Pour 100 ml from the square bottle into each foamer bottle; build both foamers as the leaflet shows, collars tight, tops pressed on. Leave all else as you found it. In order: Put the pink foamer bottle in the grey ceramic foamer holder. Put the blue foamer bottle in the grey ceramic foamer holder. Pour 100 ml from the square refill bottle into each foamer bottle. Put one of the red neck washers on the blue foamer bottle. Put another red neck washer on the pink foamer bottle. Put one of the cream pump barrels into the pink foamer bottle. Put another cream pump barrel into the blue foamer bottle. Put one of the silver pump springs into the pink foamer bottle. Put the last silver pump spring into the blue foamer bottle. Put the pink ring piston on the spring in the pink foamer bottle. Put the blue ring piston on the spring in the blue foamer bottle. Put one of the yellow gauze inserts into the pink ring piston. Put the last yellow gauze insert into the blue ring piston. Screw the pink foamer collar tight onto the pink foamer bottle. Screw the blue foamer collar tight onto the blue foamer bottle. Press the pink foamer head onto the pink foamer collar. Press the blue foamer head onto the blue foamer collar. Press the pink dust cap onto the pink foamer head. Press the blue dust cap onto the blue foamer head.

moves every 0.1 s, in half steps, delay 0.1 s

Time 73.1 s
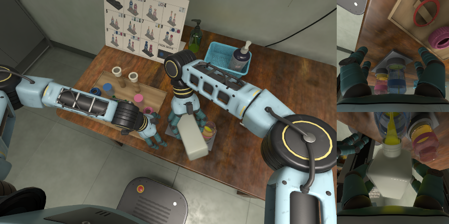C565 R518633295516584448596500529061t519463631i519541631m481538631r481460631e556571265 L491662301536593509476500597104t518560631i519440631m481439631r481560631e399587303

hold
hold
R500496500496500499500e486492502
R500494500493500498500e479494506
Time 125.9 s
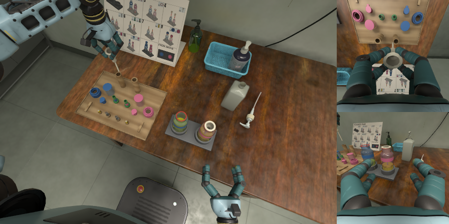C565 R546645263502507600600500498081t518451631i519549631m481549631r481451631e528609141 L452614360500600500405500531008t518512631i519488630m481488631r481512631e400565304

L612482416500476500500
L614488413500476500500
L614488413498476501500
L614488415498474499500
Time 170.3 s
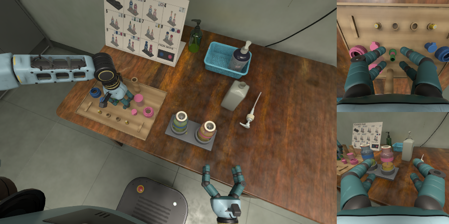C565 R547645263502507600600500498081t518451631i519549631m481549631r481451631e528609141 L452658333500600500406500535028t519523631i519478631m481477631r481523631e389574300

L502528499t500494498i500510497m500510497r500490497
L501540498t500498500i500503499m500503499r500497499
L501540498t500496499i500506498m500506498r500494498
L499528498502500499500t500502501i500496501m500497501r500503501
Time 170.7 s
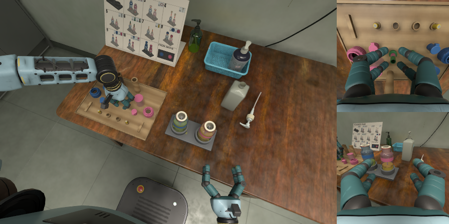C565 R547645263502507600600500498081t518451631i519549631m481549631r481451631e528609141 L452663333500600499406500535019t519519630i519484630m481483630r481517630e391577301

hold
Lt500502501m500496502
Lt500496501i500502501m500502501r500497501
Lr500497501
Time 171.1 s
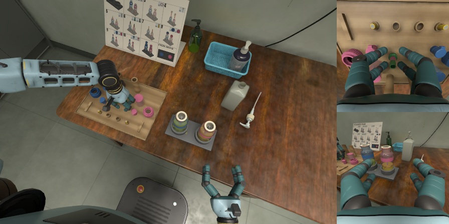C565 R547645263502507600600500498081t518451631i519549631m481549631r481451631e528609141 L452666333500600500406500535023t519520631i519481630m481481631r481519630e391577301

Lt500495500m500505500r500496500
Lt500496500i500504500m500505500r500496500
Lt500497499i500504499m500504499r500496499
Lt500494498i500508497m500508497r500491497
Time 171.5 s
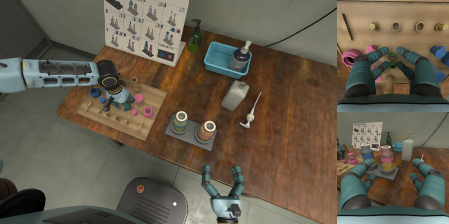C565 R547645263502507600600500498081t518451631i519549631m481549631r481451631e528609141 L452665333500600500406500535012t519514631i519485631m481486631r481515631e391577301

L501494498t500492496i500512495m500512495r500487495
L501476498i500510496
L503450497
Re498500501 L513422494t500501500i500499500m500507497r500493497e493468496
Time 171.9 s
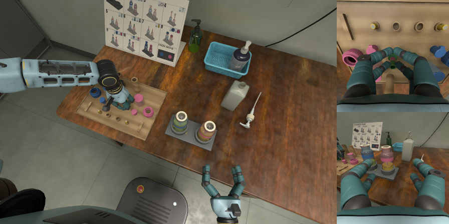C565 R547645263502507600600500498081t518451631i519549631m481549631r481451631e528609141 L452664333500600500406500535000t519507628i519494627m481487630r481513630e390576300

L530406489500496500500t500504502i500495502m500503499r500497499
L559412480501490502500i500495502
L587426469501484502500t500499500i500500501m500507497r500493497
L608442463498482501500t500495498i500506497m500512495r500488495
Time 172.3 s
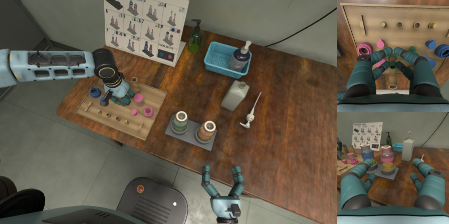C565 R546645263502507600600500498081t518451631i519549631m481549631r481451631e528609141 L460648331500600501405500531003t519510630i519490629m481486631r481514631e393571302

L616448461498480501500i500507497e585476533
L617452458500480500500i500505498e590476529
L617452458500480500500t500501501i500499501m500507498r500493498e593478524
L617452458499480498500t500504502i500495502m500502499r500497499e593480518
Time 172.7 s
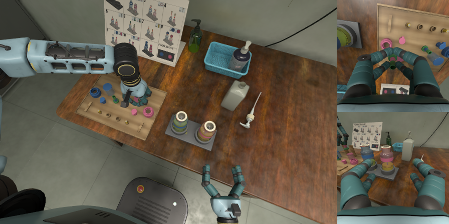C565 R547645263502507600600500498081t518451631i519549631m481549631r481451631e528609141 L478640325499600501402499521000t519507628i519494628m481487630r481513630e408567307

L615452459499480498500e598480512
L616452461499480498500t500504502i500495503m500501501r500499501e600480505
L616452461501480498500e606482499
L617452460501480498500e604484491
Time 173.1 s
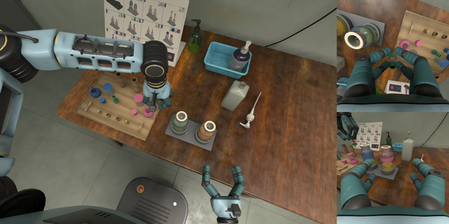C565 R547645263502507600600500498081t518451631i519549631m481549631r481451631e528609141 L498632319499600500400499509006t519512631i519489630m481485631r481514631e426564309

L615454459501480498500t500501500m500503500e608484484
L615454459499480498500e608486476
L615454459499480498500m500503499e611486466
L614454461501480498500m500503499r500497499
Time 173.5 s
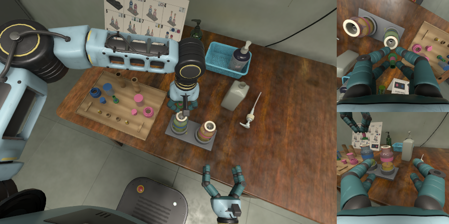C565 R547645263502507600600500498081t518451631i519549631m481549631r481451631e528609141 L518624312499600500400499497009t519513631i519487631m481486632r481514632e445561305

L610464462502482499500m500504499
L591490468501484498500r500496498
L568522475501488498500
L538544486
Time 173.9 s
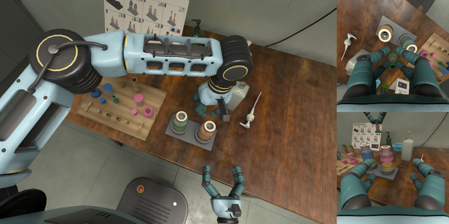C565 R547645263502507600600500498081t518451631i519549631m481549631r481451631e528609141 L536620306499600500401499486009t519513631i519487631m481486632r481514632e462562297

L515550495m500504498r500496498
L502536499
hold
L498504499
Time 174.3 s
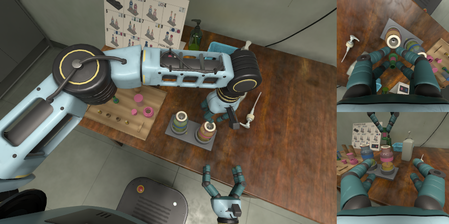C565 R547645263502507600600500498081t518451631i519549631m481549631r481451631e528609141 L540627305500600500401500484009t519513631i519487631m481486631r481514631e464566297

Lr500495499
Lm500505498
hold
Lr500495498
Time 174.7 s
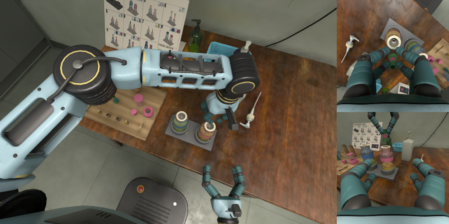C565 R547645263502507600600500498081t518451631i519549631m481549631r481451631e528609141 L540627305500600500401500484009t519513631i519487631m481487631r481514631e464566297

hold
hold
Lr500494498
Lm500505498
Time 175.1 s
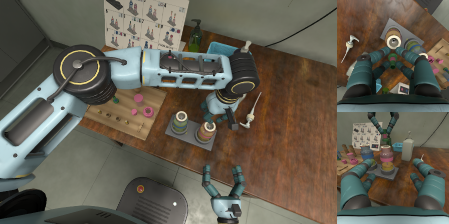C565 R547645263502507600600500498081t518451631i519549631m481549631r481451631e528609141 L540627305500600500401500484009t519513631i519487631m481487631r481514631e464566297

L496498499
hold
Lm500506498
hold
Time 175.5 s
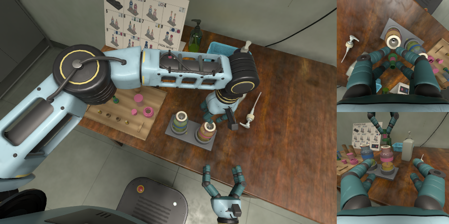C565 R547645263502507600600500498081t518451631i519549631m481549631r481451631e528609141 L540627305500600500401500484009t519513631i519487631m481487631r481513631e463566297

Lr500494498
hold
L498500499
L498500494502500501500
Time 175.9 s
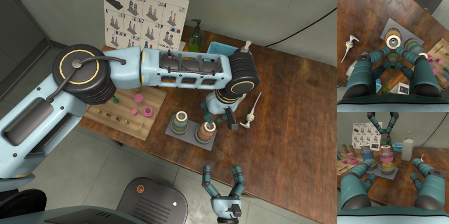C565 R547645263502507600600500498081t518451631i519549631m481549631r481451631e528609141 L540627305500600500401500484009t519513631i519487631m481487631r481513631e463566297

L497502490504500501500r500493498
L498502486506500500500
L498504486506500500500m500507498
L499504484506500500500
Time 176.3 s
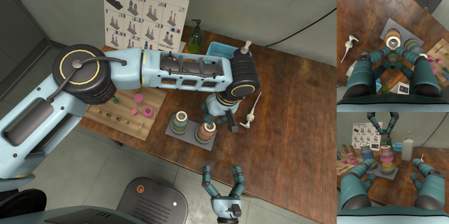C565 R547645263502507600600500498081t518451631i519549631m481549631r481451631e528609141 L540628304500600503401500484009t519513631i519487631m481486631r481513631e464565297

L500504485507500502500
L499504484e506490494
L499504484507500502500
L499502484506500500500
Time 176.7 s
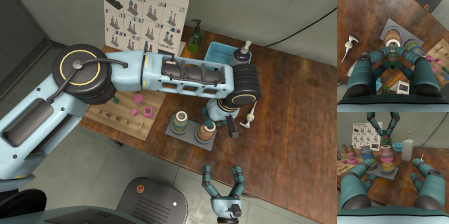C565 R547645263502507600600500498081t518451631i519549631m481549631r481451631e528609141 L540629301499600506401500484009t519513631i519487631m481487631r481513631e465564296

L500502485506500500500
L500502485506500500500
L500504485506500500500r500493497
L499504484507500502500m500508497
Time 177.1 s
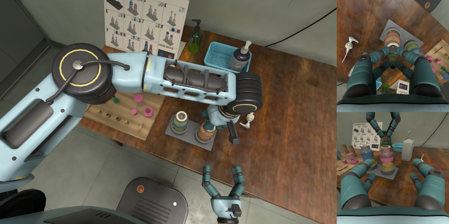C565 R547645263502507600600500498081t518451631i519549631m481549631r481451631e528609141 L540629299498599510401500484009t519513631i519487631m481487631r481513631e466563295

L499502484507500502500
L499502484r500493497
L500502485506500500500
L498504486506500500500
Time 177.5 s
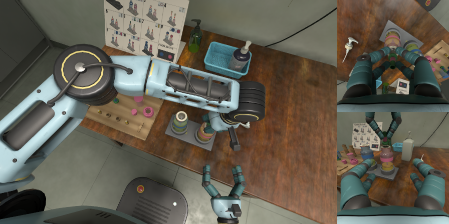C565 R547645263502507600600500498081t518451631i519549631m481549631r481451631e528609141 L541630297497599514401499484009t519513631i519487631m481487631r481513631e467563294

L498506486506500500500
L498508486504500501500
L499508490
L498508494r500492498
